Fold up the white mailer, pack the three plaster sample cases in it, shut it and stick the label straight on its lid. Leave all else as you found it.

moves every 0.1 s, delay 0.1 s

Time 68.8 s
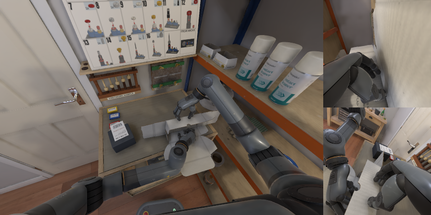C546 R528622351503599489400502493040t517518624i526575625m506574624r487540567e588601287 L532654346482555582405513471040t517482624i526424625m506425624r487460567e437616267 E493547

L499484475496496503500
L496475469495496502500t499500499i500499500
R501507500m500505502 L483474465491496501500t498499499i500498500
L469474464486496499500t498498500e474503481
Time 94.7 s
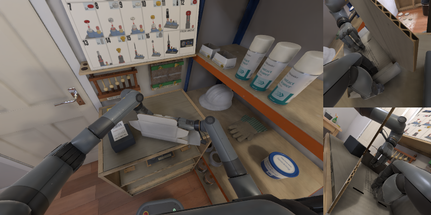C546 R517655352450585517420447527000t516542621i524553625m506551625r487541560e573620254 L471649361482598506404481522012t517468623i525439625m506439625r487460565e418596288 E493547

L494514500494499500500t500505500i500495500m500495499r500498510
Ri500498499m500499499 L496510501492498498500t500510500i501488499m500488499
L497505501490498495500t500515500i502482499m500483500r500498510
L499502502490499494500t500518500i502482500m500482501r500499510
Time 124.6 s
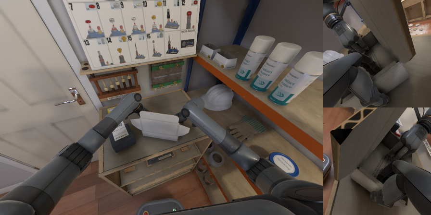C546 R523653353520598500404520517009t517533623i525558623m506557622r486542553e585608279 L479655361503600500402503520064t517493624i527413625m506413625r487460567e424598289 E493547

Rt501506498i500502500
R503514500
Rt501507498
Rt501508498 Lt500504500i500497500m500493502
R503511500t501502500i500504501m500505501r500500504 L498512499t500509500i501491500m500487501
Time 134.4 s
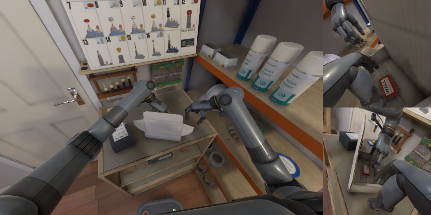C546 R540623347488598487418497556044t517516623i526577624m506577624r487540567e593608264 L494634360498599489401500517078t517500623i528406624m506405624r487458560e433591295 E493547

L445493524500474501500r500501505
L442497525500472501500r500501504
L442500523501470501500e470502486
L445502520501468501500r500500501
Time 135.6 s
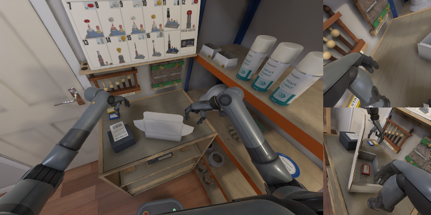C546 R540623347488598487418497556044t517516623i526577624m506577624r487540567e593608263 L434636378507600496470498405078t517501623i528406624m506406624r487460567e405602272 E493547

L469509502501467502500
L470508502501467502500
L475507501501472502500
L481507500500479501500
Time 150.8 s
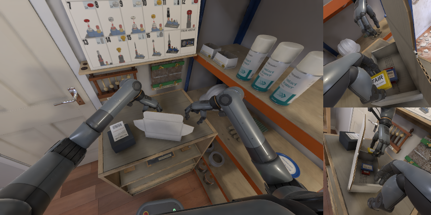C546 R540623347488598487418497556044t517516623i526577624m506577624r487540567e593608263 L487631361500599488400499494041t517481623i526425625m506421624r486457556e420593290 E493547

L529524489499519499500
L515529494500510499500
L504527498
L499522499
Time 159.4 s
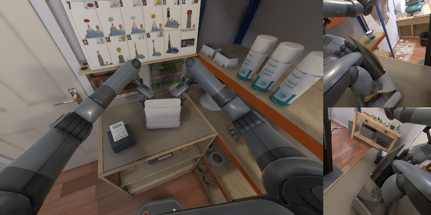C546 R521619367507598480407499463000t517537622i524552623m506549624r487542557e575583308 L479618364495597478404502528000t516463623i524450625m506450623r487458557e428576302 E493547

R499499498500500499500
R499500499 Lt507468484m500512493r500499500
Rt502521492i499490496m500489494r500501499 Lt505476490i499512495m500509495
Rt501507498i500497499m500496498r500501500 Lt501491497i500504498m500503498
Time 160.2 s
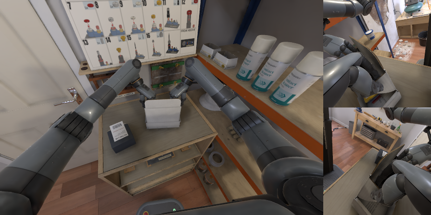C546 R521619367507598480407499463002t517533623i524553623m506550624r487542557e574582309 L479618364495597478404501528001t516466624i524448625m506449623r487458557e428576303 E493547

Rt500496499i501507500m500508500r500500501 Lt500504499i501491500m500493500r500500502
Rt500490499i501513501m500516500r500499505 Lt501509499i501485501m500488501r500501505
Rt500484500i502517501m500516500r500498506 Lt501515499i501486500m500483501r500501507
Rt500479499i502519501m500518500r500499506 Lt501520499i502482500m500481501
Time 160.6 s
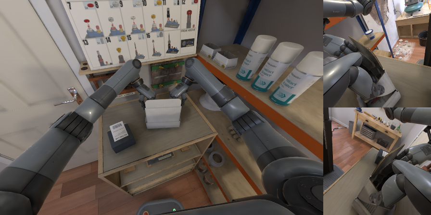C546 R521619367507598480407499463021t517524623i525563624m506561624r487541560e574582309 L479618364495597478404501528019t516474623i525438625m506439624r487459560e428576303 E493547

Rt500476499i502519501m500520501r500500505 Lt501524498i502482499m500481500r500500505
Rt500478498i502518500m500517501 Lt501523497i502481499m500484500
Rt500485498m500511500 Lt500513499i502483499
Rt500498500i500504500 Lt499499501i501488499r500500501
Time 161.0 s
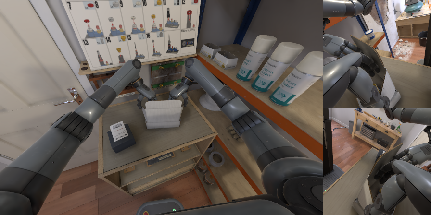C546 R521619367508598480407500463071t517497622i527586625m506583625r487540566e575582309 L479618364495597478404501528068t518501621i527416624m506417624r487460566e428576303 E493547

Rt500508502i500499500 Lt499495502i500496500
Rt500510502 Lt499495502i500503501
Rt500512502i500496500m500496500r500500499 Lt500491502i499508501m500504500r500500499
Rt500520501i499492500m500490499r500500497 Lt501482501i499511500m500509499r500500497
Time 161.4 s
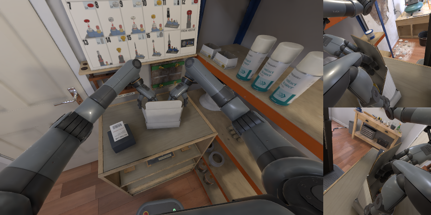C546 R521619367508598480407500463069t517501623i527586625m506586624r487541566e574582309 L479618364494597478404501528070t517499623i527411625m506414624r487460566e428576303 E493547

Rt501526499i499489500m500487498 Lt501475499i499512499m500512498
Rt500500499i500502500m500504500r500500501 Lt501482499m500508499r500500497
Rt499491499 Lt499508499i501494500m500492501r500500503
Rt499485500 Lt499517500
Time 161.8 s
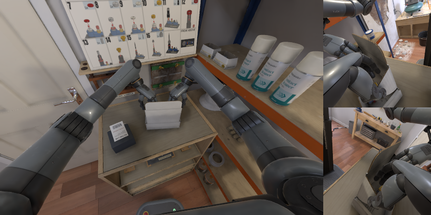C546 R521619367508598480407500463048t518516624i527581625m506580624r487540565e574582309 L479618364494597478404501528037t518478624i526424624m506425623r487460563e428576303 E493547

Rt499491500i500503500r500500501 Lt499519499
Lt499512499
R500500500500501500500 L500500500500499500500t500501500
R502499501500507500500 L498500501500494500500t500496500m500499500
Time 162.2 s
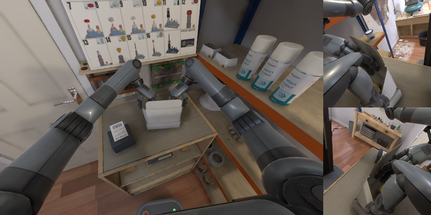C546 R521619367507598480407500463066t517503624i527585625m506586624r487540566e574582309 L479618364495597478404501527067t517498623i527415624m506415624r487460567e428576303 E493547

R504497502500512500500t500501500 L496497501500488500500
R504486502500512500500t500503500 L496485502500487500500t500495500
R503474503499511500500t500504500 L497474503500489500500
R505472503498515501500 L495472503498485499500t500499500
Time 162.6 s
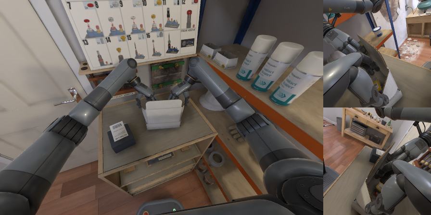C546 R522615368504598479402500479065t517504624i527586625m506586624r487540566e578583307 L477614365498597478401501512062t517493623i527415624m506414624r487460567e423578301 E493547

R508477500496522501500 L492477500496478498500
R512485496494529502500t500501500 L489486495494471497500
R514493493492534504500 L486493491493466496500
R516497491491536505500 L485497489492464495500
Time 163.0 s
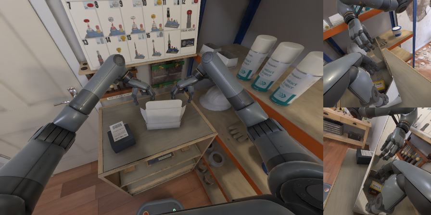C546 R526606367492596473401497516063t517507624i527586625m506586624r487540566e585584302 L474605364510596473403503475062t517493623i527415624m506414624r487460567e414580296 E493547

R516497491491537504500 L486497489492463495500
R516497491491537504500 L486497489492463495500
R515498491492536504500 L486498489492463495500
R515498490492536505500 L488498489492463495500
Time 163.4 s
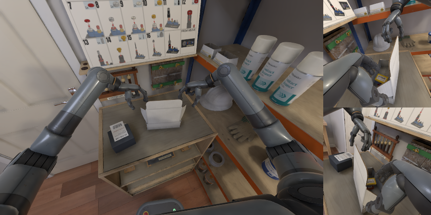C546 R532604363470591472426496567062t517507624i527586625m506586624r487540566e598591286 L468604360533591474433504426062t517493623i527415624m506414624r487460567e402591281 E493547

R514500490493537506500 L490499489493464494500
R511504491495537508500 L492502490496464492500
R505507492497536510500 L495507492499464490500
R501510493499536512500e488529456 L498510493501464489500
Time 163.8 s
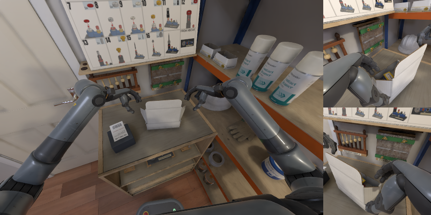C546 R536605360448584488473497596062t517507624i527586625m506586624r487540566e604596268 L464604357553584492482502402062t517493623i527415624m506414624r487460567e395599264 E493547

R500512494501536512500e475535456 L501511493502464488500e528536460
R500513494502536512500e463536457 L503511494503464488500
R499513494502536513500 L504511494503464488500
R498514494502535512500 L504513494503464489500
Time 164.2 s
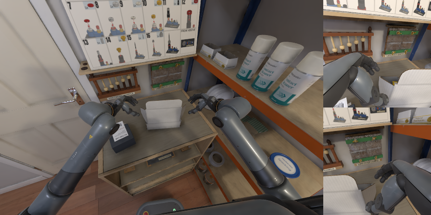C546 R536609358435573523528495596062t517507624i527586625m506586624r487540566e594610249 L464608355562573528537503407062t517493623i527415624m506414624r487460567e406613247 E493547

R497516494501533511500 L504515495503467490500
R496523496501524508500 L504522496502476493500
R496529498500513504500 L503528498501486496500
R497521500500506502500 L503521500
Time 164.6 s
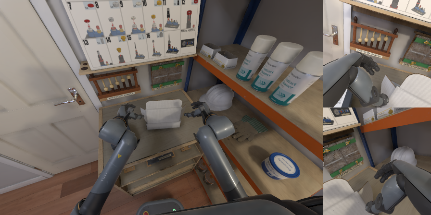C546 R536616357441563551565500576062t517507624i527586625m506586624r487540566e570621234 L465615353554563555572499431062t517493623i527415624m506414624r487460567e428623234 E493547

L502508501500499499500
hold
L500501500500500500500
L500500499
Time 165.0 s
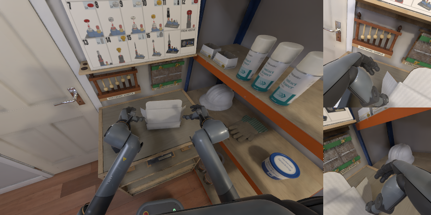C546 R535619357442562553568501574062t517507624i527586625m506586624r487540566e566621230 L465618353553562557574498433062t517493623i527415624m506414624r487460567e431623230 E493547

Le496500501
R500500500 L500500500
hold
R499500501500499500500t500503500i500498500m500497500 L502500500t500496500i500503500m500503500
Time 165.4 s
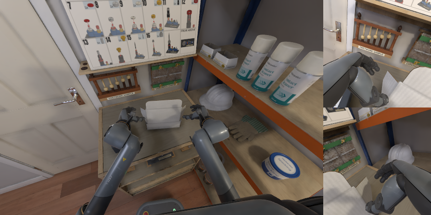C546 R535619357442562553568501574062t517507624i527586625m506586624r487540566e566621231 L465618353553562557574499433062t517493623i527415624m506414624r487460567e430623231 E493547

R493500504501495502500t500505500i500496500m500495500 L509500500501501499500t500494500i499506500m500505500
R486499508502491503500t500505500 L517500501502503497500m500505500e498499503
R485500509502488503500t500505500i500496500m500495500 L518501505503507497500t500495500i499505500m500505500e489498507
R485501509502486504500t500504500i500496500m500495500 L514502509503511496500t500496500i500505500m500505500
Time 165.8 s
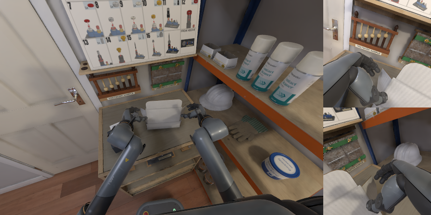C546 R531619359435559548560501580054t517511624i527582625m506581624r487540566e568621233 L470618354557560557572498430052t517488623i527420624m506419624r487460567e430623231 E493547

R485501509502485505500t500504500i500495500m500495500 L512502511504513494500t500496500i500505500m500505500
R486500508502486504500t500504500i500495500m500495500e528491517 L512501510506513492500t500496500i500505500m500505500
R487500506502489504500t500504500i500495500m500495500e522492514 L512501508507509491500t500496500i500505500m500505500
R488500503502491505500t500504500i499495500m500496500e512495509 L511500505506505491500i500499500m500505500
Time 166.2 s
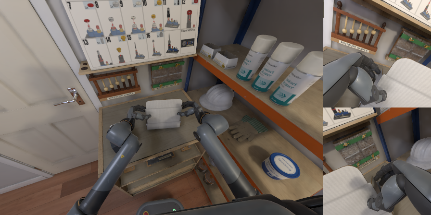C546 R524619362423554535542501591044t517516624i526578625m506575624r487540566e579619240 L477619358572550549557498418042t517483623i526425624m506425624r487460567e424622234 E493547

R489501500502494505500t500504500i500500499m500496500e506498504 L511501502506503491500t500496500m500505500
R490501499502496504500t500504500i500501500m500496500e504498502 L510501500506502491500m500505500
R492500497502496504500t500504500m500496500e503499500 L508501498506500491500t500496500m500500501
R493500496501497504500t500504500m500501500e502499498 L507501497506499492500t500497500m500499500e513502489
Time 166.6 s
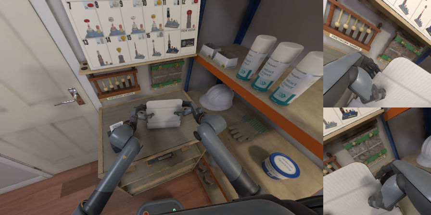C546 R520620362417547529534501594037t517521624i526577625m506571624r487540566e582617242 L481619359579535550554498416036t517479623i526424624m506429625r487460567e426622232 E493547

R494501496501498503500t500504500m500501500 L507501496505500493500t500497500
R494501496500497501500t500504500 L506501496504500494500t500497500
R495501496t500504500 L504500497503499494500t500497500
R497500497500498500500t500499500i500499500 L502500497503499495500t500497500
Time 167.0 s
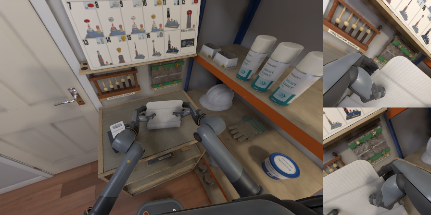C546 R517620361414544526530502595033t517525624i526577625m506572624r487540566e584616242 L483619357582523553554498416034t517476623i526423624m506427625r487460567e431623228 E493547

R498500498500497500500t501510498i499493499m500495499r500500499 L501500497503499495500t501491498i500505499m500506498r500500499
Rt502521493i499487498m500489497r500500497 L499501498503499495500t502480494i499511498m500512496r500500497
R500500499500499500500t503530489i499484497m500485495 L499500499504499495500t503472489i499515497m500516494
Rt502524490m500486495r500500497 L497500500503498496500t502476491m500514495r500500497
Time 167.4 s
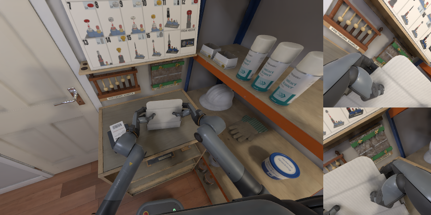C546 R516620360413544523527502596016t518535621i526569624m506568624r487541565e585616243 L484619356583514555555498417019t518466621i526430623m506432623r487459565e436623224 E493547

Rt502517493i499490497m500486495r500500497 L497501499502498497500t502482493i499511498m500513496r500500497
Rt501513495i499491497m500486495 Lt501489496i499509498m500511497r500500497
Rt501514495i499491497m500486495r500500497 Lt501489496i499510498m500512496r500500497
Rt502516494i499491497m500486494 Lt501486495i499510497m500513495r500500497
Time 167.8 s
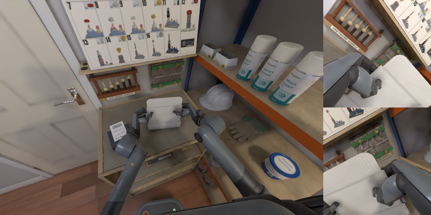C546 R516620359413544523526502596003t518542619i525562623m506562623r487541561e586615243 L483619356582509556557498418001t518456619i525438622m506439622r487459561e441623223 E493547

R501500500t502518493i499490497m500485494r500501497 Lt502484494i499510497m500513495
Lt502483493i499511496r500499497
R501500501499500500500t502518492i499489497m500484493r500501498 L500500501498500500500m500514494
R500500506493500499500 L499501505493500500500t502482493i499512496
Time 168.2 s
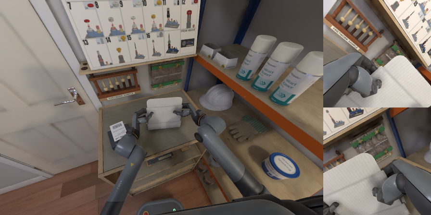C546 R516620360413544523526502596003t517543620i525562623m506562624r487541558e586615243 L483619356582510556557498418001t517456620i525439623m506440623r487459558e440623223 E493547

R499501511487500499500 L499501510488500499500m500515493r500499499
R498501515482500499500i499489496m500484492r500501499 L499502514483500498500e473500526
R497502518479500498500 L498504516480500498500e468498533
R497503518479500497500 L498504517480499498500e476496535
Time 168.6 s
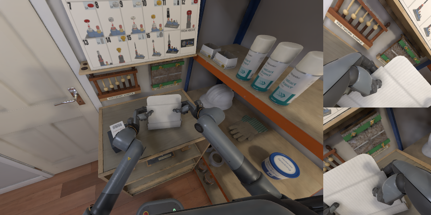C546 R516621364414549513526522594003t517542620i525561623m506562624r487542557e587614252 L483619361583519553556480420001t517456621i525439623m506440624r486458557e433623230 E493547

R497505517479500497500 L498506516480499499500e485494534
R498506516479500498500 L498507515480500499500
R498507515479500498500 L499509514480500498500
R497508514481500497500 L499509513482500498500
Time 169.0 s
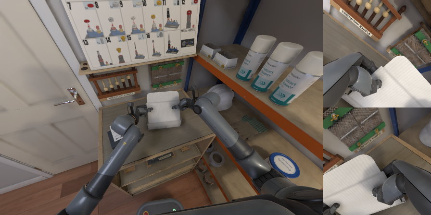C546 R515624371416553496527549583003t516542621i525561623m506562624r486543557e587610270 L482622368583531546556456430001t517456621i525439623m506440624r486458557e425621245 E493547

R498507511484500497500 L499508510484500499500t501483492r500499500
R499503506491501499500 L500505505491500500500
hold
Rt503518493m500483492
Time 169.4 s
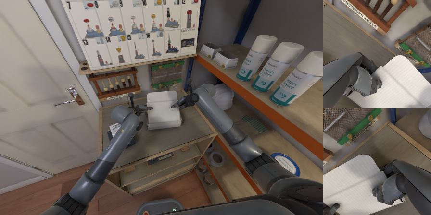C546 R515626374417554486529564571003t516542621i525561623m506562624r486543557e584606281 L481624371584538539554443439000t517456621i525439623m506440624r486457556e425619254 E493547

hold
R499500500
Rt503514495i499492497m500487494
Rt501505498i500497499m500495498
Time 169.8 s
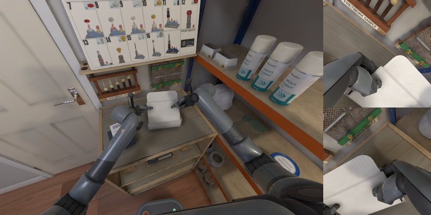C546 R515626375417554486529563572003t516542621i525561623m506562624r486543557e584606281 L481624371584538540555443439000t517456621i525439623m506440624r486457557e425619255 E493547

Rt500499500i500501500m500501500
Rt500499500i500501500m500501500 Lt501484493i499513495m500516492
Rt500498500i500501500m500501500
Rt500497500i500502500m500501500
Rt500491500i501506500m500505499r500499502
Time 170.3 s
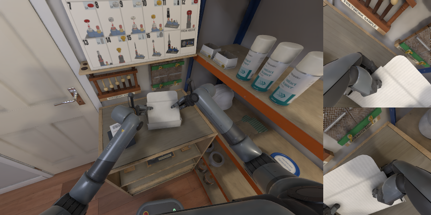C546 R515626375417554486529563572008t516540621i525563624m506565625r486543557e584606281 L481624371584538540555443439000t517456621i525439623m506440624r486457557e425619255 E493547

Rt501480501i501514500m500512499r500499505
Rt501477502i502522500m500518499r500498506
Rt500477502i503527499m500523498
Rt500480501i503529497m500526497r500499506
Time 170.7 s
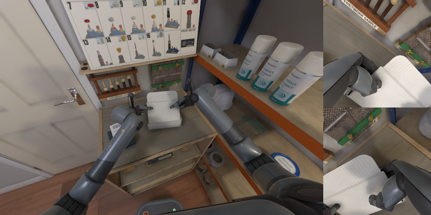C546 R515626375417554486529563572045t517520623i527582624m506580624r487541562e584606281 L481624371584538540555443439000t517457621i525439623m506440624r486457557e425619255 E493547

Rt500481500i501515499m500518499
Rt500483500i501510500m500512501
Rt500487499m500504502
Rt500492499 Lt500485493
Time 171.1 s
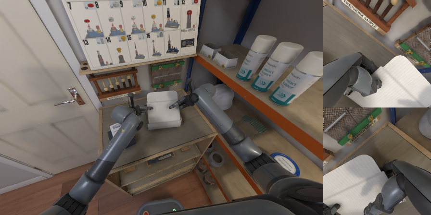C546 R515626375417554486529563572092t516496624i529605623m506603623r487540567e584606281 L481624371584538540555443439000t517457621i525439623m506440624r486457557e425619255 E493547

Rm500499501
hold
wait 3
R500500501500499500500
R502499503499498499500
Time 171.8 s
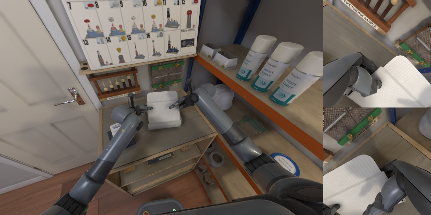C546 R515626375417554486529563572096t516491623i529606623m506603625r487540567e584606281 L481624371584538540555443439001t517457621i525440623m506440624r486457557e425619255 E493547

R503498506498497498500
R504498508497496498500
R504498507497496499500
R505498507498496499500i500499500
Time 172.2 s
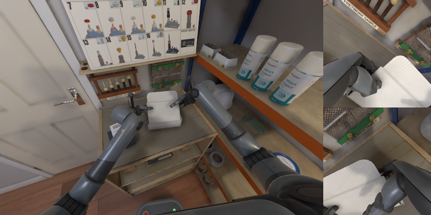C546 R516625377419555480527565571096t516491623i529606623m506603625r487540567e584604285 L482624371584538540555443439001t517457621i525440623m506440624r486457557e425619255 E493547

R507498507498497498500i500498501
R511500506i500497501
R516502506
R520500506
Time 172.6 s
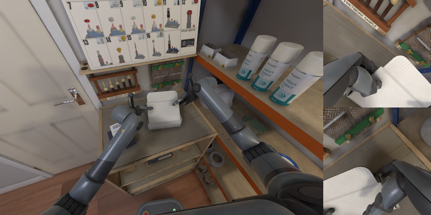C546 R520625379421556476526566570096t516491623i529604624m506603625r487540567e584601289 L482624371584538539555443439001t517457621i525440623m506441624r486457557e425619255 E493547

R522495504500499500500
R523488502502499499500
R521482499506498497500 Lt500485494m500515491
R508479492512497494500
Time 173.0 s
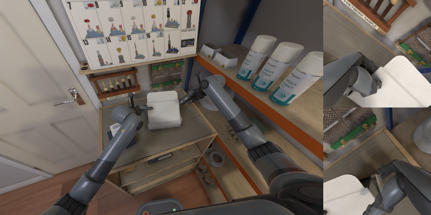C546 R530622381422558477526564572096t516491623i529603624m506603625r487540567e587599288 L482624371584538539555443439001t517457621i525440623m506441624r486457557e425619255 E493547

R493479487518496491500
R485480484520494490500
R484480483521494490500
R483483485521494491500
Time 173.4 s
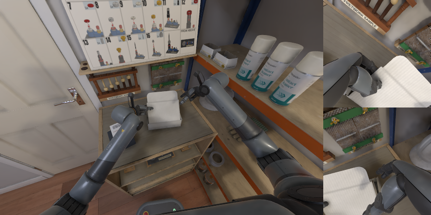C546 R528613376432573489527539588096t516491623i529603624m506603625r487540567e592599283 L482624371584538539554443439001t517458621i525440623m506441624r486457557e425619255 E493547

R482486486521494491500
R479489489520495490500
R477493491520495490500
R475499494521494491500
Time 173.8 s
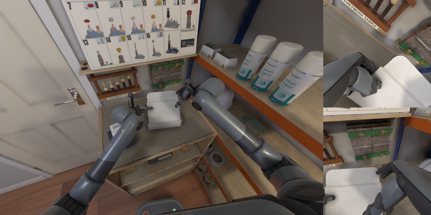C546 R519607371444583509523505597096t516491623i529603624m506603625r487540567e594601277 L482624371584538539554443439001t517458621i525440623m506441624r486457557e425619255 E493547

R473503496521494491500
R472506498521495491500
R471510500521495491500
R470512501521495490500
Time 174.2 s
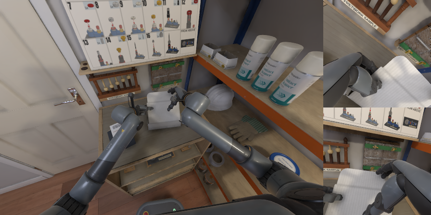C546 R508608370455583532512471595096t516491623i529603624m506603625r487540567e591605274 L482624371584538539554443439001t517458621i525440623m506441624r486457557e425619255 E493547

R470511501521495490500e483512497
R471510501520495491500
R474510501518495492500
R478509500515496493500 L500501500
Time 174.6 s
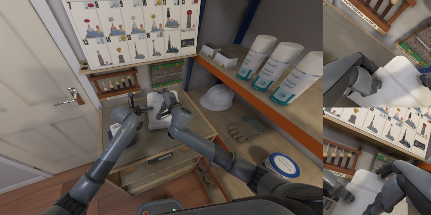C546 R495613371464576553498442582096t516491623i529603624m506603625r487540567e583611272 L482624371584538539554443439001t517458621i525440623m506441624r486457557e425619255 E493547

R484506500512497495500
R491503500506498498500
Lt499485494i499513494m500515491
R501500501500500500500
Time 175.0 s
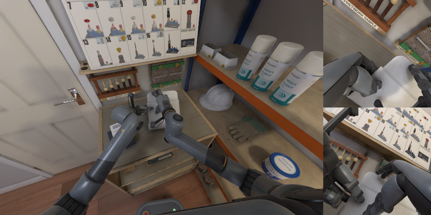C546 R489615371466571562491432573096t516491623i529603624m506603625r487540567e578614271 L482624371584538539554443439001t517458621i525440623m506441624r486457557e425619255 E493547

hold
hold
R500500500
R500502502501500500500
R501506506
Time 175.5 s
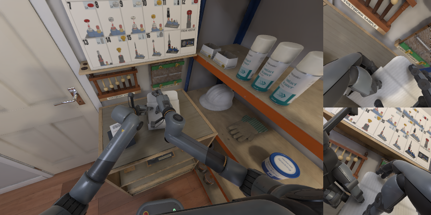C546 R489615371466571562491432573096t516491623i529603624m506603625r487540567e578614271 L482624371584538539554443439001t516458621i525440623m506441624r486457557e425619255 E493547

R502508509502499500500
R502508508
R501509508497499500500
R499509511489500499500e504490521
